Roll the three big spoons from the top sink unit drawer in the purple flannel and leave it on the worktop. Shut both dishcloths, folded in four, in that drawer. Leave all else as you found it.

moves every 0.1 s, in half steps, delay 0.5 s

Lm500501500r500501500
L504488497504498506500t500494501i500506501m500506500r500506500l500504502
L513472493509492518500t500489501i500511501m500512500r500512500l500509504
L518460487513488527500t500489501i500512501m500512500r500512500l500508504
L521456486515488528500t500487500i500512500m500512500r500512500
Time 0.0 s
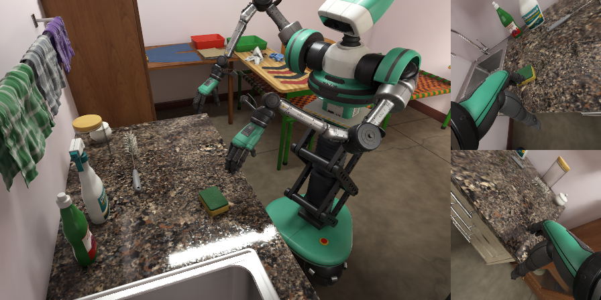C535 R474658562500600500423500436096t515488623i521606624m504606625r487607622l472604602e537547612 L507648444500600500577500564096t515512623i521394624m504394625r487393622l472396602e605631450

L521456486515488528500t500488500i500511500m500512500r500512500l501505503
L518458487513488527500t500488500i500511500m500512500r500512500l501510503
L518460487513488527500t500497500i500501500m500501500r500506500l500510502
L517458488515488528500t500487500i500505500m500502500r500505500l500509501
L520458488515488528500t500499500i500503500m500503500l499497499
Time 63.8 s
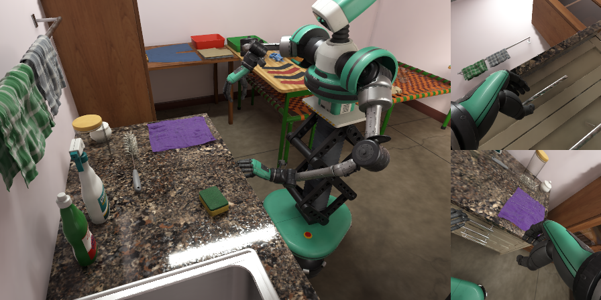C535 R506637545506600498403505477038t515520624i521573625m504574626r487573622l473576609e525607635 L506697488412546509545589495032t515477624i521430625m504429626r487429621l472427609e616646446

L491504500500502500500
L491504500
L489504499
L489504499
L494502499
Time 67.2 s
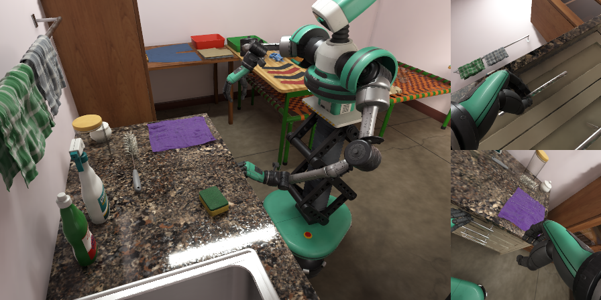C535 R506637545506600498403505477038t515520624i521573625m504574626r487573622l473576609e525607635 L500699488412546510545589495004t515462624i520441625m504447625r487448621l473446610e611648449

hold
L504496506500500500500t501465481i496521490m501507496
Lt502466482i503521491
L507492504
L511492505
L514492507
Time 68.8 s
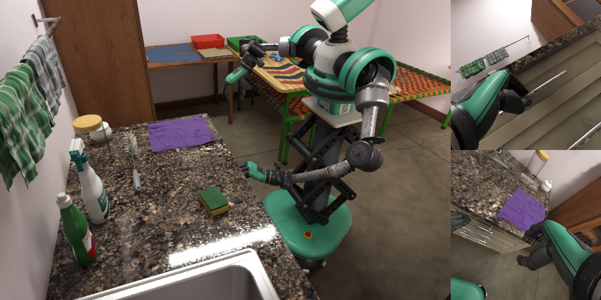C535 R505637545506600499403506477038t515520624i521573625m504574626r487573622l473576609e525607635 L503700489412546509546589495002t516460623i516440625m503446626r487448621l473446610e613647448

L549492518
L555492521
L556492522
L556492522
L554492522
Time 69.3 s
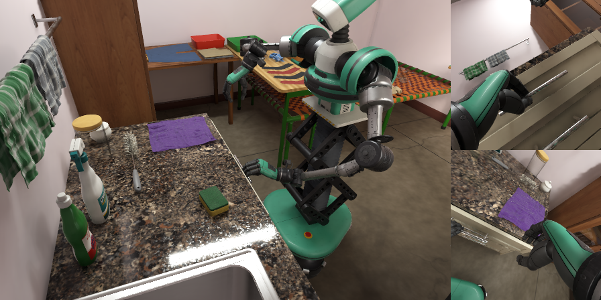C535 R506637545506600499403505477038t515520624i521573625m504574626r487573622l473576609e525607635 L515700493412546510546589495001t516461623i516442625m503448625r487448621l473446610e619646446

L554492522
L556492522
L558492523
L557492524
L555492523
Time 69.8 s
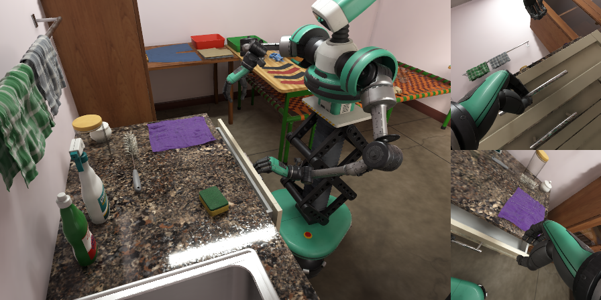C535 R506637545506600499403505477038t515520624i521573625m504574626r487573622l473576609e525607635 L527700497412546510546589495001t516461623i516442625m503448625r487448621l473446610e625645444

L554492522
L554492522
L552492522t504465480i504519491m501507496
L552492522
L547492522
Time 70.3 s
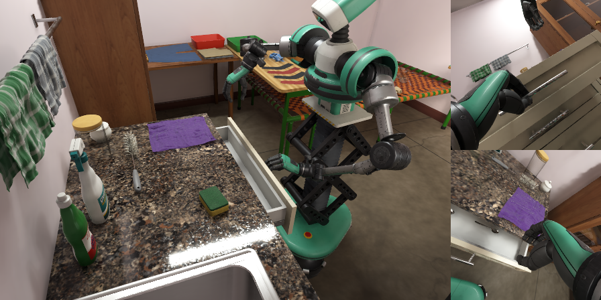C535 R506637545506600499403505477038t515520624i521573625m504574626r487573622l473576609e525607635 L540700501412546509546589495001t516461623i516442625m503448625r487448621l473446610e631644444

L546492523
L542492523
L540492522
L537492521
L535492520i498521491m501505497
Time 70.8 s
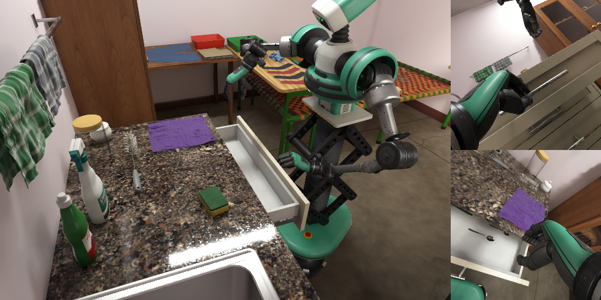C535 R506637545506600499403505477038t515520624i521573625m504574626r487573622l473576609e525607635 L552700505412546509546589495001t518461623i521441625m504448624r487448621l473446610e636643444

L529492519
L527492518
L523492516
L521492513i502520492
L514490512
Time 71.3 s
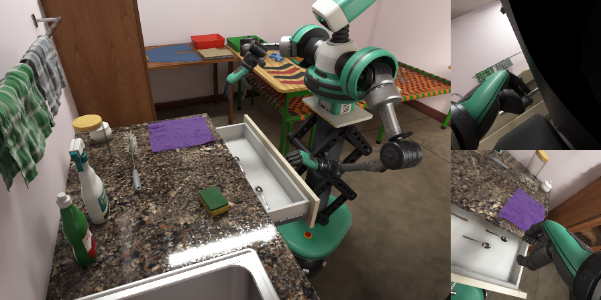C535 R506637544506600499403505477038t515520624i521573625m504574626r487573622l473576609e525607635 L561700508412546509546589495001t518461623i522441625m504448624r487448621l473446610e639643444

L511490510
L509492509
hold
hold
hold
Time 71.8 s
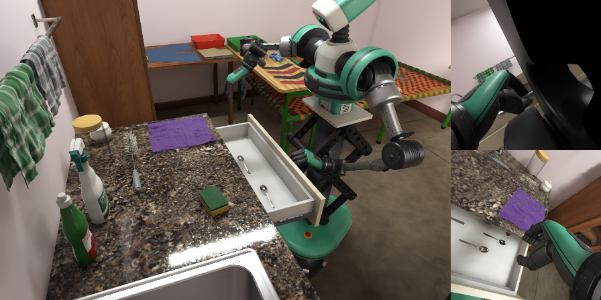C535 R506637545506600499403505477038t515520624i521573625m504574626r487573622l473576609e525607635 L566700510412546510546589495001t517461623i516442625m504447625r487448621l473446610e641643445

B499500500
B497500500
B495500500
B494500500
B493500500
B491500500
B489500500
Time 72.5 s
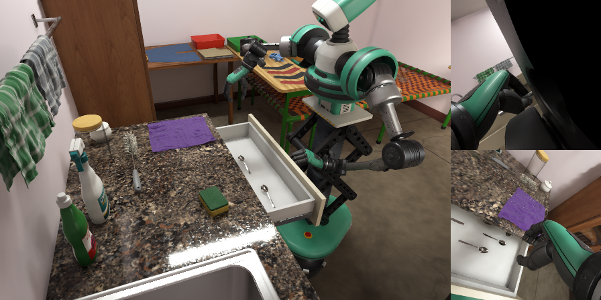C535 R506637545506600499403505477038t515520624i521573625m504574626r487573622l473576609e525607635 L566700510412546510546589495001t516461623i516442625m504447625r487448621l473446610e641643445

B488500500
B487500501
B486500501
B485500500
B485500500
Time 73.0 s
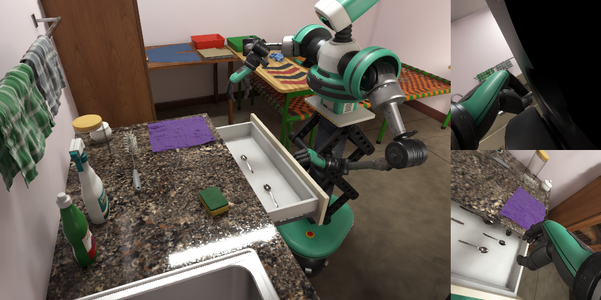C535 R510637546506600499403505477038t515520624i521573625m504574626r487573622l473576609e529607636 L570700511412546510546589495001t516461623i516442625m504447625r487448621l473446610e645643446

B484500500
B483500500
B483500500
B483500501
B483500501
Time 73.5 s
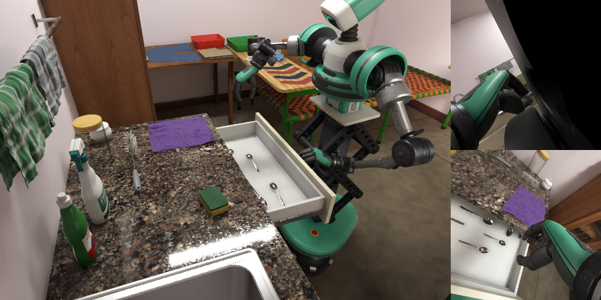C535 R517637548506600499403505477038t515520624i521573625m504574626r487573622l473576609e535607638 L577700513412546509546589495001t516461623i516442625m504447625r487448621l473446610e652643448

B483500500
B484500500
B484500500
B485500500
B486500500
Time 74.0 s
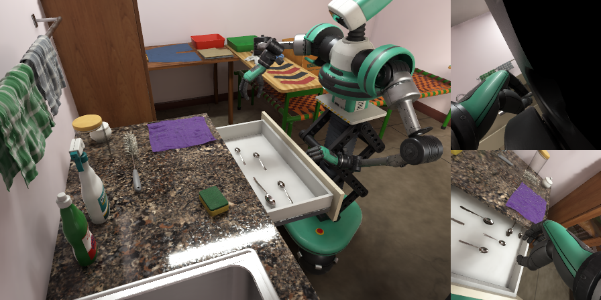C535 R525637551506600499403505477038t515520624i521573625m504574626r487573622l473576609e543607641 L585700516412546509546589495001t516461623i516442625m504447625r487448621l473446610e660643451

B487500501
B488500501
B489500500
B491500500
Lt504465480m500506498 B492500500
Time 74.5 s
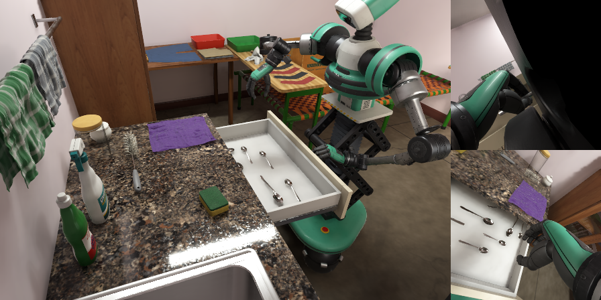C535 R533637553506600499403505477038t515520624i521573625m504574626r487573622l473576609e551607643 L593700519412546509546589495001t516461623i516442625m504447625r487448621l473446610e668643454

B494500500
B495500500
hold
hold
hold
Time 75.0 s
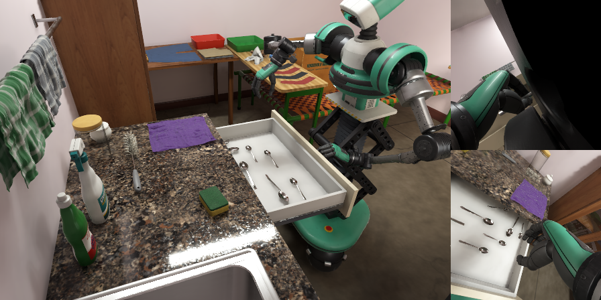C535 R538637555506600499403505477038t515520624i521573625m504574626r487573622l473576609e557607645 L599700521412546509546589495001t517461623i516442625m504447625r487448621l473446610e674643456

R492520471t500504500i500498500m500497500r500497500l500498500 L500500500500500500500
R484542443501498503500t500506500i500495500m500495500r500494500l500496500
R481552428t500506500m500495500l500496500
R479552427500498504500t500504500i500495500m500495500r500496500l500496500
R478552428500496504500t501508498i500496499m500497499l500496500
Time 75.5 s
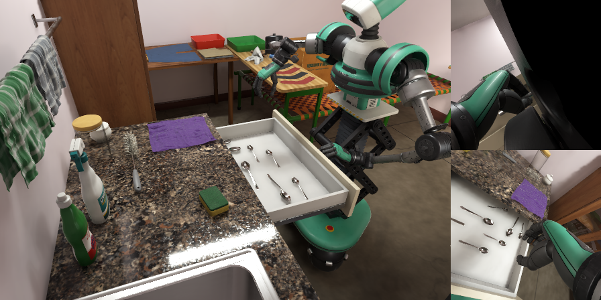C535 R540637556506600499403505477038t515520624i521573625m504574626r487573622l473576609e559607646 L601700521412546509546589495001t516461623i516442625m504448625r487448621l473446610e676643456

R480552429500496504500t500501500i500498500m500498500l500498500 L501496503
R480550429500498504500t500507498i500496499m500498499l500498500e495514435
R479550427500498504500t499497501i500500501m500500501
R478550428498498504500
R480552429498498504500m500501500
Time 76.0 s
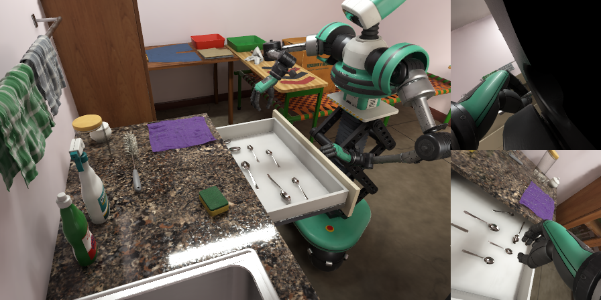C535 R536648540504600500403504475026t515527624i521568625m504568626r487567622l473571609e556611633 L600700521412546509546589495000t517459623i516441625m504448625r487448621l473446610e676643457

R480554434500498504500
R480558436500498504500
R480564441
R480570445e521520441
R481570448e523518440
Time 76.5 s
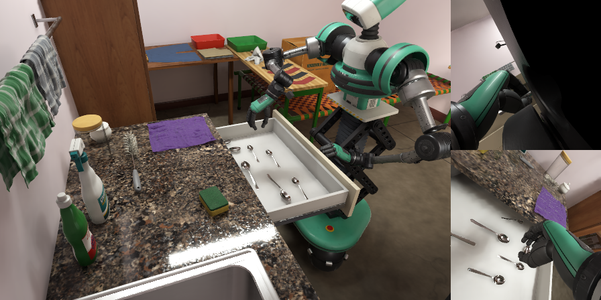C535 R530662522502600500404502473023t515528624i521566626m504567626r487567622l472569609e555616616 L600700521412546509546589495000t517459623i516441625m504448625r487448621l473446610e676643457

R481570448e529520438
R481572448e536522433
R481566453e540518433
R488540470
hold
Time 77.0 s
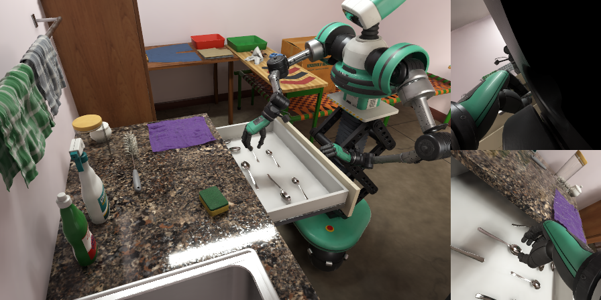C535 R524679506501600501404501472024t515527624i521566626m504567625r487567622l472569609e559622599 L600700521412546509546589495000t517459623i516442625m504448625r487448621l473446610e676643457

hold
hold
hold
R500504500499500502500
R502510501
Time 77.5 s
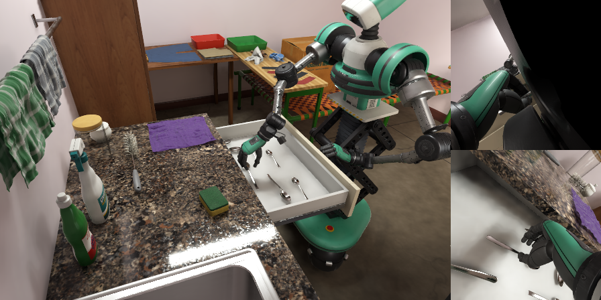C535 R521694495501600501404501472024t515527624i521566626m504567625r487567622l472569609e567626582 L600700521412546509546589495000t517459623i516441625m504448625r487448621l473446610e676643456

R502512501 Lt503467481i504521491m501505497
R501510503
R502510501498498499500
R502510501
R501508503
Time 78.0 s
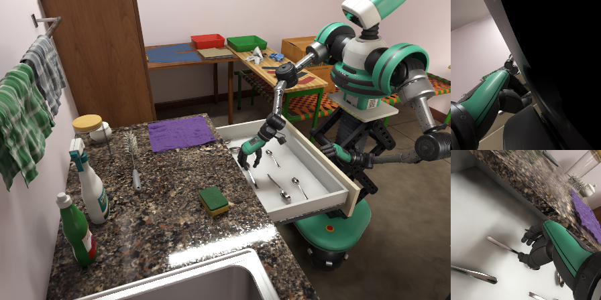C535 R521694495500600500404500472024t515527624i521566626m504567625r487567622l472569609e567626582 L600700521412546509546589495000t517459623i516441625m504448625r487448621l473446610e676643456

R501508503 Li498522490m500503499
R501510503
R502510501
R502510501 Lt504467481i504520491m500503498
R502510501499498502500
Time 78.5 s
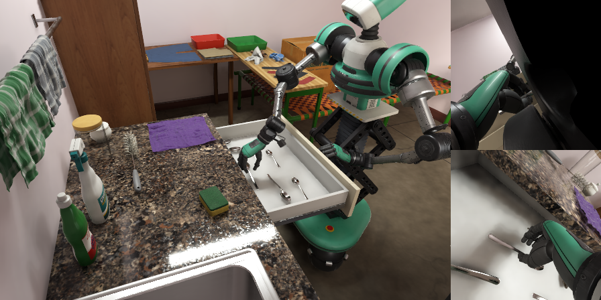C535 R521698495500600500404500471024t515527624i521566626m504567625r487567622l472569609e568628582 L600700521412546509546589496000t518460623i522442626m505449624r487448621l473446610e676643456

R502510501
R501510503
R501510503
R501510503
R502510501
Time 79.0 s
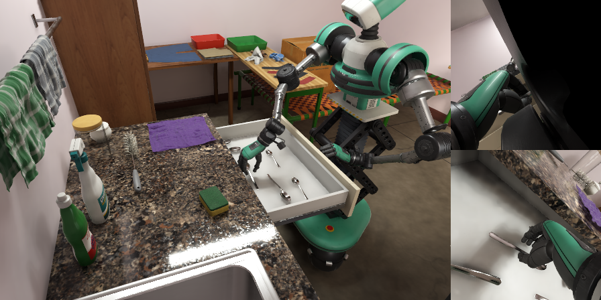C535 R521701495500600500404500471024t515527624i521566626m504567625r487567622l472569609e569629582 L600700521412546509546589495000t516459622i517442625m504449625r487448621l473446610e676644457

R502510501
hold
hold
hold
Rt500505500i500494499m500496500r500495500l500495500
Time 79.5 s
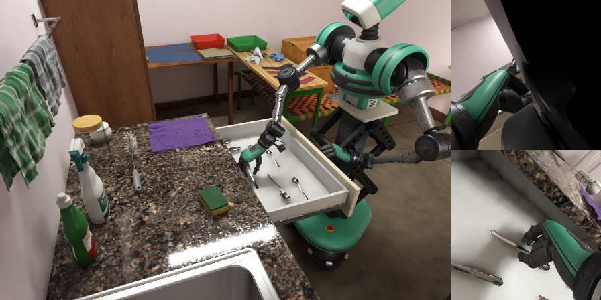C535 R521704495500600499404499470024t515527624i521566626m504567625r487567622l472569609e570630581 L600700521412546509546589495000t517459622i519442625m504449624r487448621l473446610e676644457

Rt500506500i500493499r500494500
Ri500494500m500496500r500494500l500495500
Rt500505500i500496500m500496500r500494500l500494500
Rt500505500i500496500m500496500r500494500l500494500
Ri500495500m500496500r500494500l500494500 Lt505467481i501521490m500502499
Rt500505500i500495500m499496500r500494499l500494500
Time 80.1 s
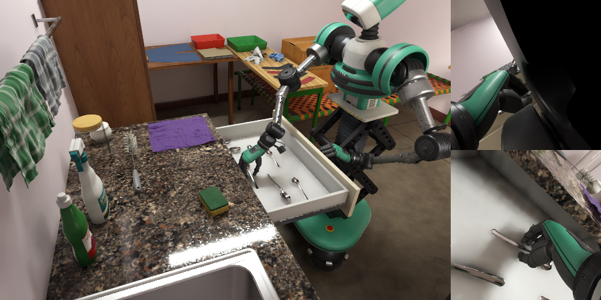C535 R521705495499600500404499470020t515529625i521563625m504565625r487565622l472567609e571631580 L600700521412546509546589495000t517459622i519442625m504449624r487448621l473446610e676644457

Rt500501500i499500500m499496500r500495499l500494500
Rt500500499m500495500r500499500 Li504519492
Ri500501499m500495500
Rm500495500
Rt501505499i500497499m500500499r500499500 Li499522490
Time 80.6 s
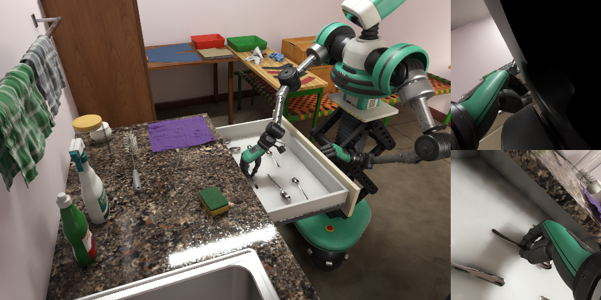C535 R521705495499600500404499470007t515536625i521557626m504559625r487556622l472558609e571631580 L600700521412546509546589495000t517459622i517442625m504449624r487448621l473446610e676644457

Rt501512497i500494499m500500499r500498499 Li498523489
Rt502518494i499491497m501499498r500497499
Rt501517494i499490497m501496498 Lt503468482m501505497
R501498503t501512495
Rm500498499r501499500
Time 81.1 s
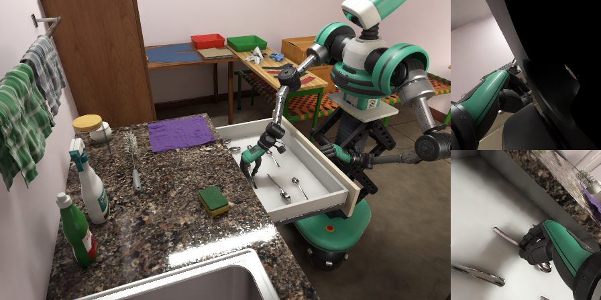C535 R521705495499600500404499470005t515535624i521557625m504553626r487554622l472553609e571631580 L600700521412546509546589495000t519459622i521442625m504450624r487448621l473446610e676643456

Rt500492503i500501501m499499502r500500501 Lm500502498
Rt500497502i500499500m499502501r500499501l500499500
Rt501504499i500495498m500501500
Rt502515494i500490496m500497498r500500499l501500500
R503496504t502515494r500498499l500498500
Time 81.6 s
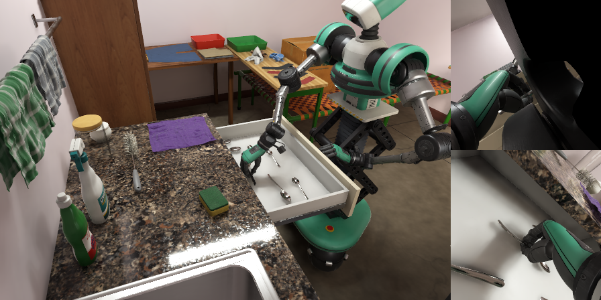C535 R521705495500600500404499470000t515545622i521554625m505552624r487551621l472553609e571631580 L600700521412546509546589496000t520459623i523443625m505452623r487448621l473446610e676643456

Rr500498500 Li497523489
hold
L505494507
Lt504468481i501519491
hold
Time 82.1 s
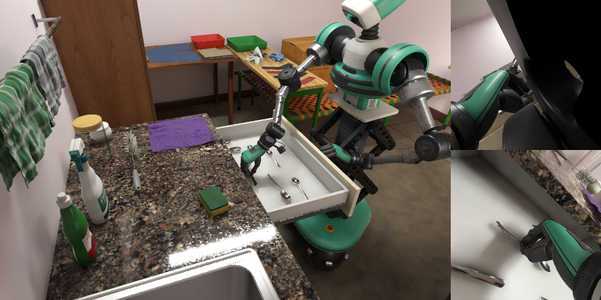C535 R521705495500600500404499470000t515544623i521553625m504552624r488550621l472552609e571631580 L600700521412546509546589495000t520459623i523443625m505452622r487448621l473446610e676643456

R501494503 Li502518492
R501488503 Li503517493
R502484501
R502484501 Li498522489
R501482503
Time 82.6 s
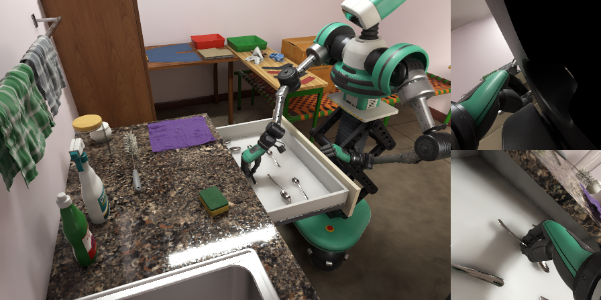C535 R521705495500600500404499470000t515545622i522553625m504551624r487548622l472550609e571631581 L600700521412546509546589495000t518458622i517444624m505452623r487448621l473446610e676644457

R501482503
R501482503
R502484501
R501484503r500502500l501503500
R501484503t501507498i499494498m501499500
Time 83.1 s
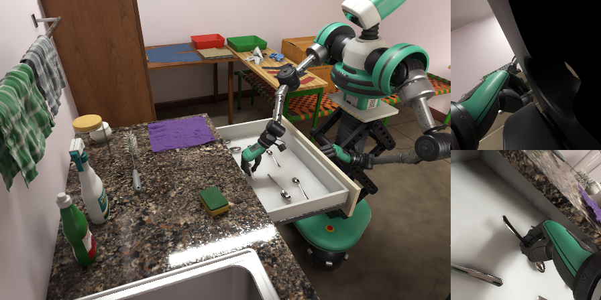C535 R521703495499600500404499470000t515545622i522553625m504551624r487548622l472550609e570630582 L600700520412546509546589495000t520458622i522443625m505452622r487448621l473446610e676643456

R501484503t501502499i499496499m501500500
R501484503r500499500l499500500
R501488503t501503499r500500499l499500500 Lt502468482m500501500
hold
Rr500498500l500499500
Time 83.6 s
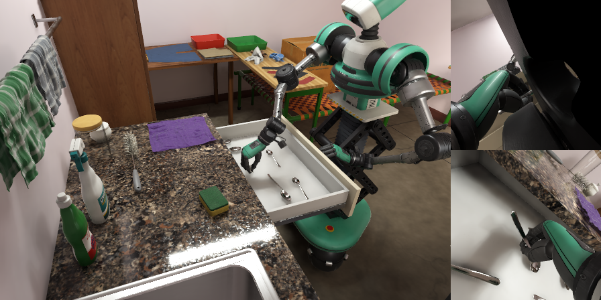C535 R521699495499600499404499470000t515545622i522553625m504551624r487549622l472550609e568629583 L600700521412546509546589495000t520458622i521444625m505452622r487448621l473446610e676643456

Rr500501500l501500500
Rr500498500l501498500
R504502502l501498500e499494497
R504510502
R502514501
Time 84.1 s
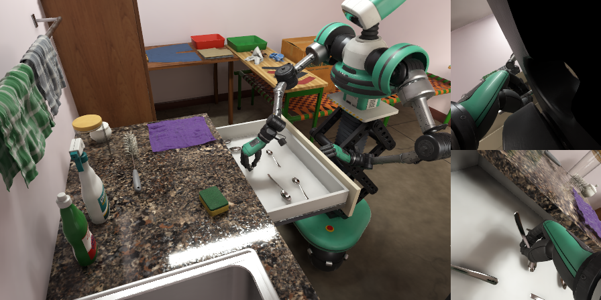C535 R521696495499600500404499470000t515543623i521553625m505551624r487550621l472553609e567628584 L600700521412546509546589495000t520458622i521444625m505452623r487448621l473446610e676643457

R502516501
R501514503l500502500
R503516504r500503500l500503500
R501516503t501505498
R502514501
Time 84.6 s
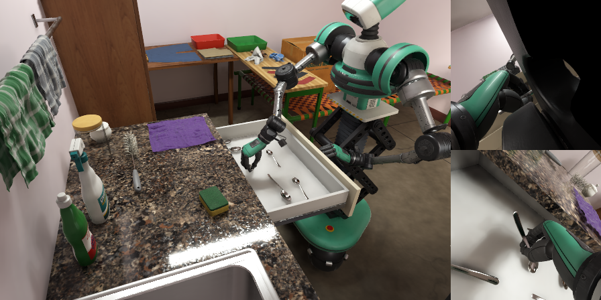C535 R521698495499600499405499470000t515543623i521553625m505551624r487548622l473550609e568628583 L600700521412546509546589495000t520458622i521444625m505452623r487448621l473446610e676643457

R502514501t501506498
R502514501i500495498
R501510503
Rt501506498
Ri499495498m500499500
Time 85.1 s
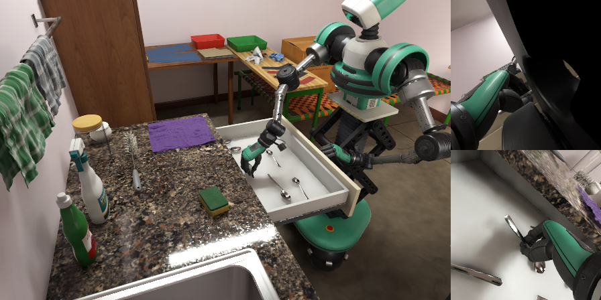C535 R521703495500600500404500470000t515543623i521553625m505551624r487551621l473553609e570630582 L600700521412546509546589495000t520458622i521444625m505452623r487448621l473446610e676643457

Rt501507498 Lt501468482i498521490m500502499
hold
Rt501503499i499498499m500502500r500503500l499503500
Rt500493500i500506500m499508500r500509501l499508500
Rt500485501i500513501m500512501r500513500l500510500
Rt500484501i500513500m500513500r500509500l500511500
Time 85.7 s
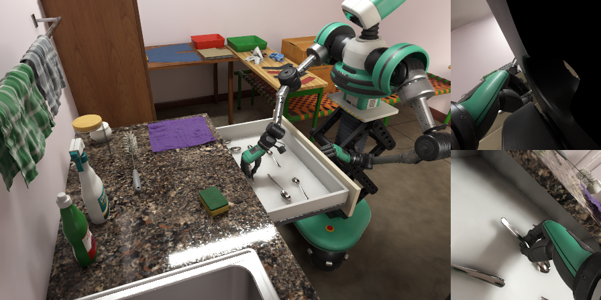C535 R521706495500600500404499470000t515544623i521553625m505551625r487551621l473553609e571631580 L600700521412546509546589495000t519458622i521444625m505452622r487448621l473446610e676643457

Ri500508500m500508500r500508500l500509500
Rm500504500l500506500
hold
hold
hold
hold
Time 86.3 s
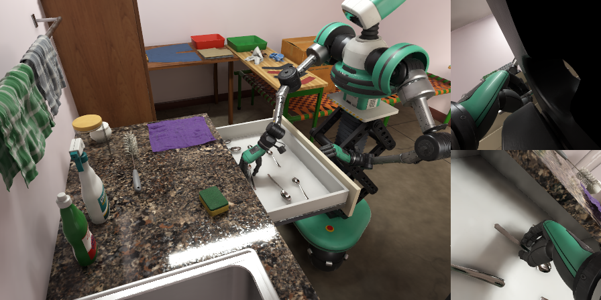C535 R521706495500600500404499470019t515530624i521565626m504564625r487563622l472564609e571631581 L600700521412546509546589495000t519458622i522444625m505452622r487448621l473446610e676643457

R504496502500508500500
R505492503500516500500
R505490503500520500500
R502492505500520500500
R503494504
R504496502500504500500
R501498503
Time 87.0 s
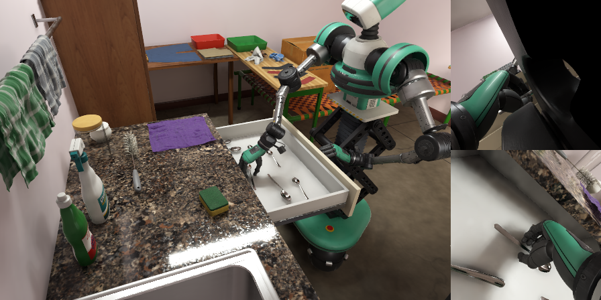C535 R521705495500600500404499471024t515527624i521566625m504566625r487567622l472569609e571631580 L600700521412546509546589495000t519458622i522444625m505452622r487448621l473446610e676643457

hold
Rt500503500i500497500m500497500r500496500l500497500
Rt500505500i500495500m500495500r500494500l500494500
Rr500494500
Rt500504500i500495500m500495500r500494499l500494500
